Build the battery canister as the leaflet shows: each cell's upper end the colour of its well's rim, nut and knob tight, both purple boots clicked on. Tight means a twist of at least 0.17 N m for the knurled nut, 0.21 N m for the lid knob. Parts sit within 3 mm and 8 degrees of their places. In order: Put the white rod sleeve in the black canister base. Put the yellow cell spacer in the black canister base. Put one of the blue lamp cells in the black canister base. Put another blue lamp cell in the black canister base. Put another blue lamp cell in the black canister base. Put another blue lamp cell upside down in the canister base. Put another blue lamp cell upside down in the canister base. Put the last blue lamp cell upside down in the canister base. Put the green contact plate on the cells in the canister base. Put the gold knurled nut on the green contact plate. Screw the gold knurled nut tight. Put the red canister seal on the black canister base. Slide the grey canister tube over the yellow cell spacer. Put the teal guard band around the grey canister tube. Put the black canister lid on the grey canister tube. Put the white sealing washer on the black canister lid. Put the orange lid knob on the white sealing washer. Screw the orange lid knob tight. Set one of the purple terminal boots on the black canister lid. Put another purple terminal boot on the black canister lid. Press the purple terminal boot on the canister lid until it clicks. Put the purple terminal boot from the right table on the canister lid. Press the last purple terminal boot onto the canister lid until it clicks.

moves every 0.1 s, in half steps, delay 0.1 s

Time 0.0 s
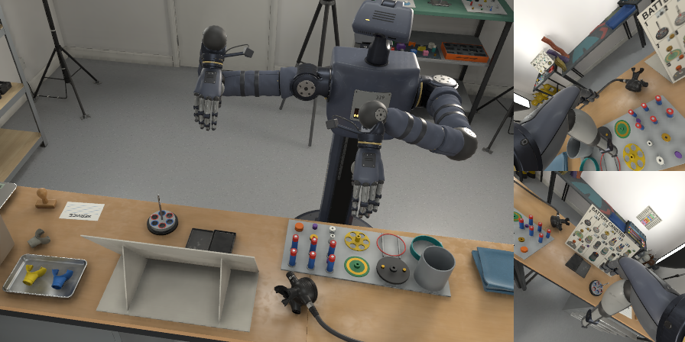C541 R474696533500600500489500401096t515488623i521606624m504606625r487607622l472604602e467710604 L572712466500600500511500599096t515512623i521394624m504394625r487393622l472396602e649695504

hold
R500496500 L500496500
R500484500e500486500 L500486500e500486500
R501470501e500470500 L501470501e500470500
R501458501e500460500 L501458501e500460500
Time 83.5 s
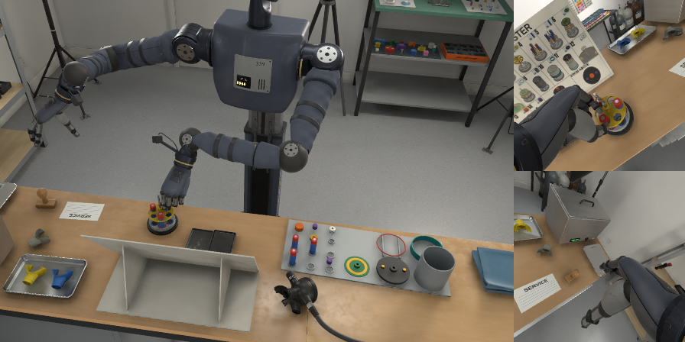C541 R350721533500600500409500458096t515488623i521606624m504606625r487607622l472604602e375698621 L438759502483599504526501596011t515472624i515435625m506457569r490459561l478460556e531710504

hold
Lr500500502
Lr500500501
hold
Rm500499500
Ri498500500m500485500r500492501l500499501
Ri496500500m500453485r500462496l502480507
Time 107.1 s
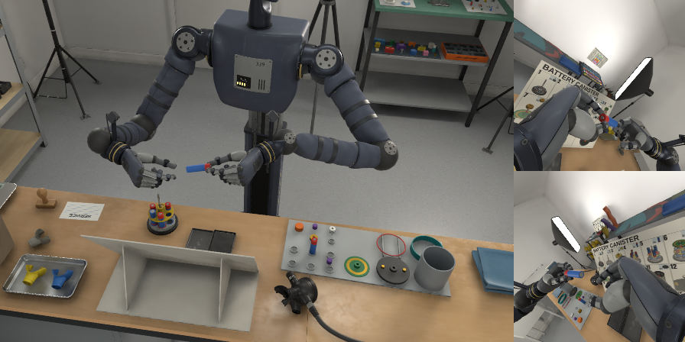C541 R448705480597522510510501400015t515525625i515568626m507543574r490540566l478539559e408735569 L475696475401513501501502600005t515468624i517441625m507455563r490457556l478458551e599713512

R505462482512512468500 L493488504501498510500
R505464485512510471500
R505470488508508476500
R503480492505506485500
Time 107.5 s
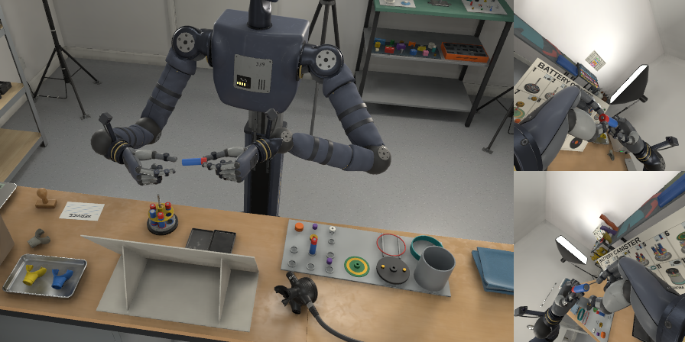C541 R449696476600499503503508400015t515525625i515568626m507543574r490540566l478539559e413737568 L474693475400506500500501600005t515468624i517441625m507455563r490457556l478458551e595718513

R500492497502504493500
hold
R500500500
hold
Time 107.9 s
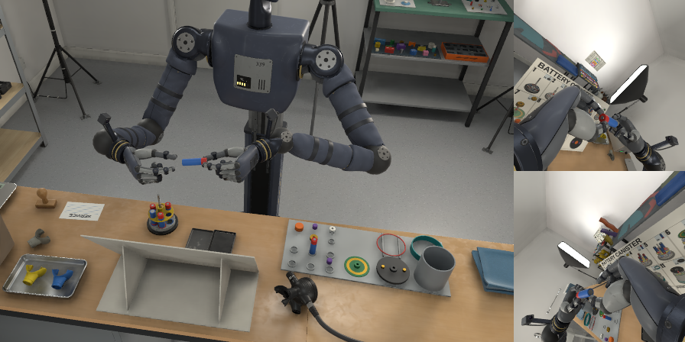C541 R449694475600493500501510400015t515525625i515568626m507543574r490540566l478539559e414738567 L474693475400506500500501600005t515468624i517441625m507455563r490457556l478458551e595718513

hold
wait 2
R512502505500502494500
R528502507500504492500
R532500506500502494500
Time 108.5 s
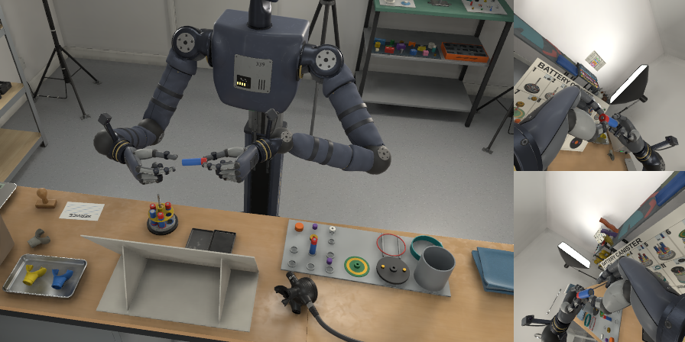C541 R450694476600492499500510400015t515525625i515568626m507543574r490540566l478539559e415739568 L474693475400506500500501600005t515468624i517441625m507455563r490457556l478458551e595718513

R528498504t500507500i500494500
R518500502t500508500i500493500 Lt504484495
R508500500i501493499
Rt500506499i501492499
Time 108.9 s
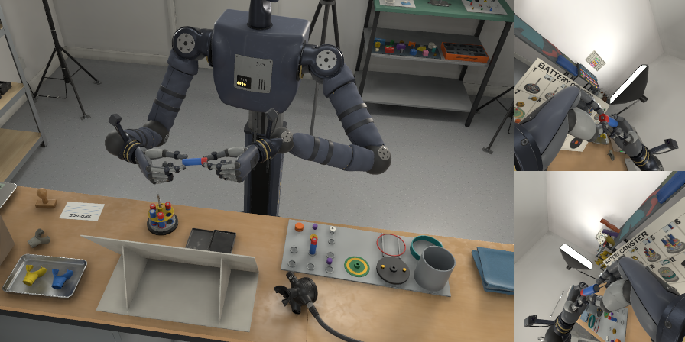C541 R456694476599489498500510400008t515530625i515564626m507543574r490540566l478539559e419741569 L474693475400506500500501600005t516468624i517441625m507455563r490457556l478458551e595718513

Rt500503499i501495499
Rt500509497i501491497m500500498r500500499l501501499
Rt501514495i502486495m500500497r500500497l501500497
Rt502517494i503484494m500500497
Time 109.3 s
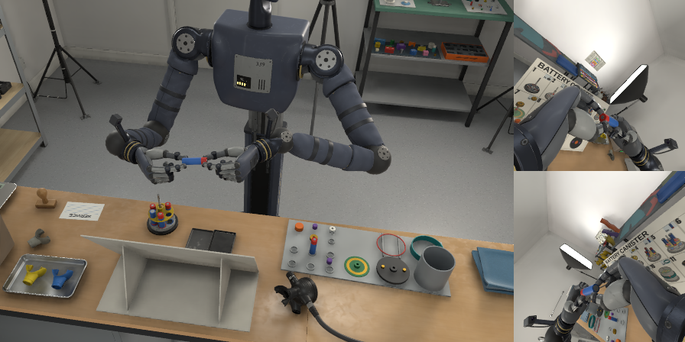C541 R457694476599489499500510400004t515532625i515560626m507544573r490540565l479539559e419741569 L474693475400506500500501600005t517468624i517441625m507455563r490457556l478458551e595718513

Ri503484494m500500497r500500497l501500497
Rt501516495i503483494m500500497r500500497l501501497
Rm500500497 Lt501484495
Rt501517495m500500497r500500497l500500498 Lt501488496i501511496
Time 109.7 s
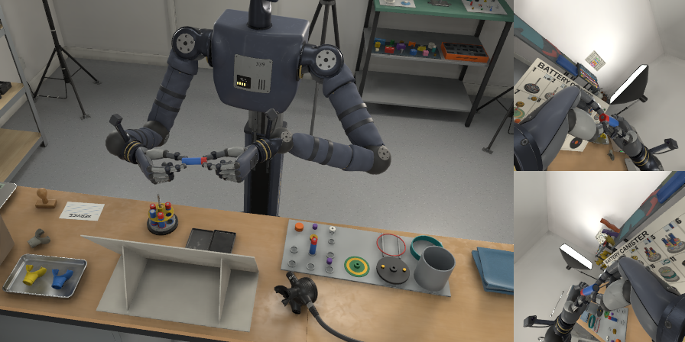C541 R457694476599489498500510400003t516533624i516560625m507544569r490540561l479540555e419741569 L474693475400506500500501600005t517468624i517441625m507455563r490457556l478458551e595718513

Rt501517494m500500497r500501497l500500498 Lt500496499i500504499
Rm500500497l500500498 Lt500501500i500499500
Rm500500497r500501498l500501498 Lt500502500i500498500
Lt501503500i500497500
